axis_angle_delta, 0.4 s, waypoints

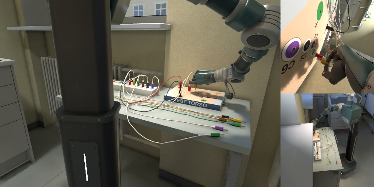R 481 -378 80, 89 25 -37, -26 97 1, 1, tips 18 35 106, 19 57 108, 6 46 62, -10 43 55, -22 42 50. Base. Camera -494 -178 338, 94 10 -32, 11 -99 1

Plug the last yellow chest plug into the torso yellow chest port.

position: 0.0 -0.1 -0.8; rotation: -0.59 -0.80 -0.13 2.8; gripper: 0.0; thumb: 0.0 0.7 -0.3; index: 0.2 -0.9 -0.6; middle: 0.0 -0.1 0.1; ring: 0.0 0.0 0.0; little: 0.0 0.0 0.0
base: 0.0 0.0 0.0
